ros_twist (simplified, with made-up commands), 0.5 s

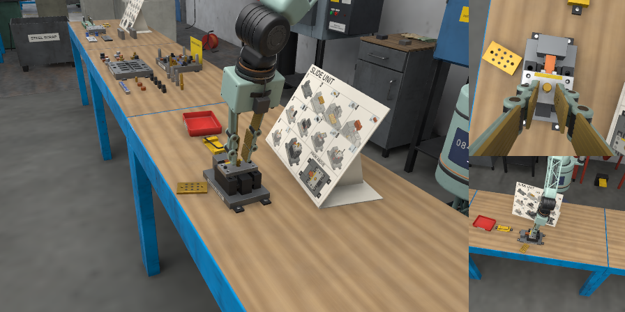R 909 -136 118, 1 -25 -97, -100 -1 0, 28. Camera 1316 643 580, -40 -79 -47, -90 44 1

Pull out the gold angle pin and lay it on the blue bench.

twist: {linear: {x: 0.001, y: 0.004, z: -0.016}, angular: {x: 0.00, y: 0.00, z: 0.00}}
gripper: {position: 0.022}
